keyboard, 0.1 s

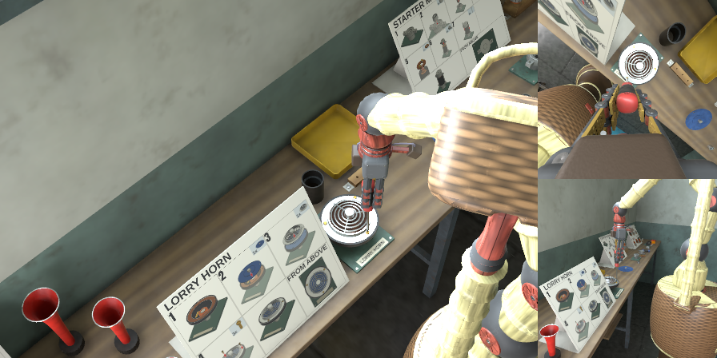R 136 1302 866, 0 100 0, 5 0 100, 30. Base. Camera 1552, -6 82 58, 100 7 0

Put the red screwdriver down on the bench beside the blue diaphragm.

> r5 e1 x30
